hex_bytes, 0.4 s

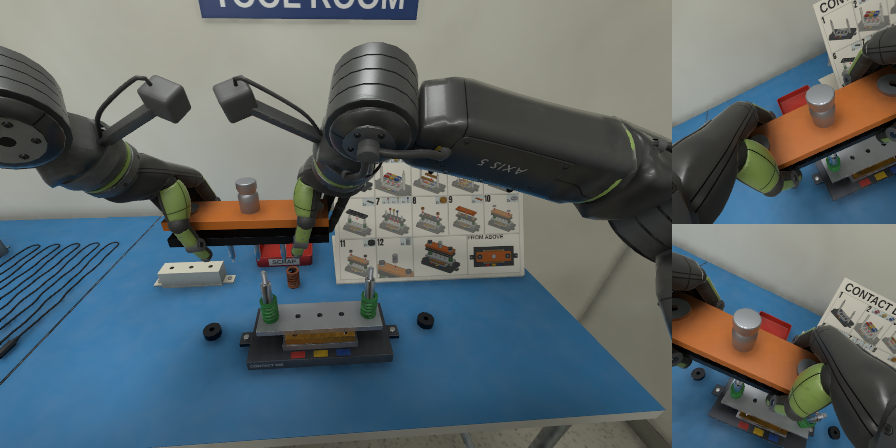R -51 212 330, -29 96 0, -6 -2 100, 36, tips 15 16 124, 20 73 125, 4 62 125, -12 65 122, -27 65 110. L -170 213 322, 28 96 3, 6 1 -100, 35, tips 15 -17 124, 21 -72 125, 3 -62 125, -12 -64 122, -28 -64 109. Base. Camera 424, 0 51 86, 100 0 0

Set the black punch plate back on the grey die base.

4837F7782800800800C8B800800800800800800800800800800800800800800800B4080697B800800800CB7800800800800800800800800800800800800800800800800800800
